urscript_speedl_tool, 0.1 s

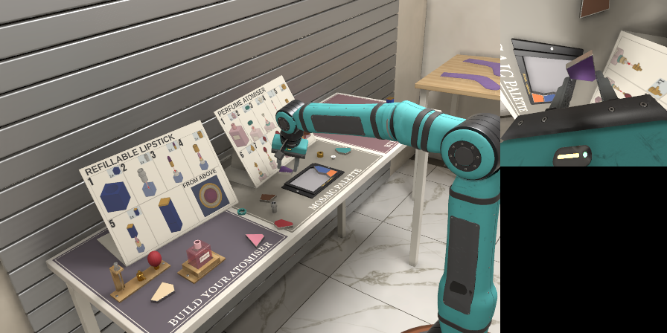R 53 740 1355, -11 93 34, -96 -19 23, 45. Camera 1701, -5 47 88, 100 10 0

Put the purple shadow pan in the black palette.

speedl(in_tool([-0.160, -0.095, 0.053, 0.65, -0.32, 0.61]), a=5)
rq_move(170)
